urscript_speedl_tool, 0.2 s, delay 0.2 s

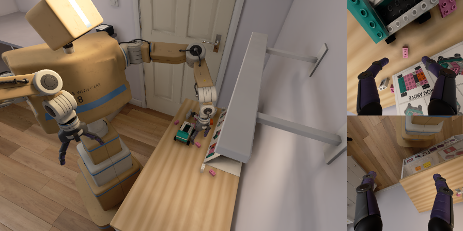R -316 617 423, 0 100 0, 77 0 64, 126, tips 0 -74 146, 0 74 147. L 180 812 662, 0 100 0, 79 0 61, 75, tips 0 46 146, 0 -46 147. Base. Camera 1660, 3 70 72, 100 -5 0

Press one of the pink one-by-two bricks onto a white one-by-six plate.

speedl(in_tool([0.000, 0.000, 0.000, 0.00, 0.00, 0.00]), a=5) # right
rq_move(0) # right
set_thumb([0.000, 0.000, 0.000]) # right
set_index([0.000, 0.000, 0.000]) # right
speedl(in_tool([0.000, 0.000, 0.038, 0.00, 0.00, 0.02]), a=5) # left
rq_move(146) # left
set_thumb([0.000, -0.047, 0.000]) # left
set_index([0.000, 0.046, 0.000]) # left
set_base([0.000, 0.000, 0.00])
